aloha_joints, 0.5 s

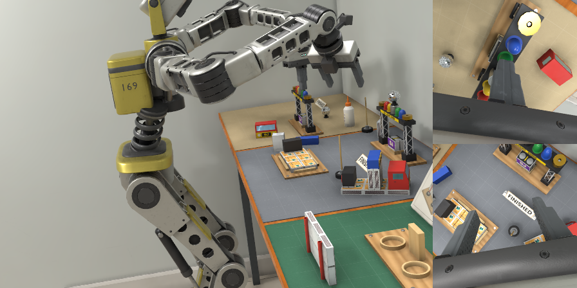R joints 87 75 -70 96 -72 76 -28, 486 -333 245, 37 44 -82, 77 -64 0, 71. L joints 108 29 -109 89 -74 80 -18, 481 121 153, 0 0 -100, -97 -26 0, 0. Torso joints 376. Base. Camera 73 -1685 542, 5 96 -29, 99 -9 -14
[1.886, 0.498, -1.908, 1.561, -1.292, 1.400, -0.319, 0.00, 1.521, 1.308, -1.220, 1.676, -1.261, 1.334, -0.497, 0.64, 0.376, 0.000, 0.000, 0.000]

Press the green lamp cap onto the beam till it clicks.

[1.852, 0.496, -1.921, 1.559, -1.317, 1.369, -0.318, 0.00, 1.520, 1.301, -1.222, 1.666, -1.263, 1.336, -0.499, 0.64, 0.376, 0.000, 0.000, 0.000]
